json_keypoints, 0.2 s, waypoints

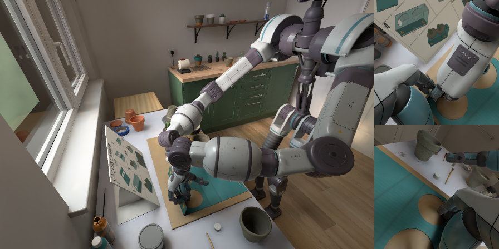R 756 112 31, 6 -4 -100, -3 100 -4, 119, tips 21 -14 152, 30 130 154, 6 131 154. L 737 207 106, -55 12 -83, -81 18 56, 119, tips 21 14 152, 30 -130 153, 6 -130 155. Base. Camera 886 656 760, -26 -80 -55, -94 34 -5
{"right": {"points": [748.0, 116.7, 150.8, 757.7, 42.2, 34.2, 753.4, 181.0, 28.0], "thumb": [21.4, -13.7, 151.9], "index": [29.9, 129.6, 153.6], "middle": [5.6, 130.6, 154.3]}, "left": {"points": [803.0, 192.9, 204.9, 681.0, 219.3, 144.6, 793.3, 194.4, 66.6], "thumb": [21.4, 13.8, 151.9], "index": [30.1, -130.1, 153.4], "middle": [6.2, -130.3, 154.9]}, "base": [0.0, 0.0, 0.000]}

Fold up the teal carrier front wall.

{"right": {"points": [751.0, 117.7, 145.4, 759.0, 40.0, 30.8, 757.3, 178.6, 21.0], "thumb": [21.2, -13.5, 151.9], "index": [30.0, 129.5, 153.6], "middle": [2.0, 129.4, 155.1]}, "left": {"points": [808.2, 193.9, 200.6, 684.8, 219.7, 143.0, 795.0, 194.1, 62.7], "thumb": [21.3, 13.5, 151.9], "index": [31.2, -122.0, 156.1], "middle": [5.8, -130.1, 154.5]}, "base": [0.0, -0.2, 0.000]}
